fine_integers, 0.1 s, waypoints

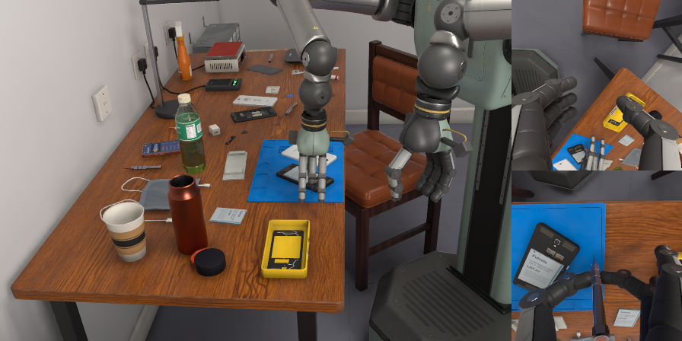R 487 -67 60, 6 -4 -100, 49 87 0, 5, tips 0 -13 129, 23 81 144, 0 10 131, -23 81 144. L 473 293 215, 18 0 -98, 98 -1 18, 52, tips 0 36 145, 23 -34 146, 0 -34 146, -23 -34 146. Base. Camera 1056 971 770, -33 -80 -49, -90 42 -8
48660,-6692,6042,7710,29788,-335,498,0,-1301,12902,2303,8065,14447,0,966,13073,-2303,8096,14430,47270,29273,21532,21434,21125,2003,5249,0,3591,14520,2303,-3420,14641,0,-3428,14648,-2303,-3447,14625,0,0,0

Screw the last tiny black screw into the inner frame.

48623,-6730,6067,8465,29596,-314,0,0,818,11231,2303,8152,14386,0,-2357,9825,-2303,8152,14387,47263,29184,21575,21328,21229,1995,5233,0,3600,14512,2303,-3430,14634,0,-3405,14656,-2303,-3428,14670,3,-6,-1
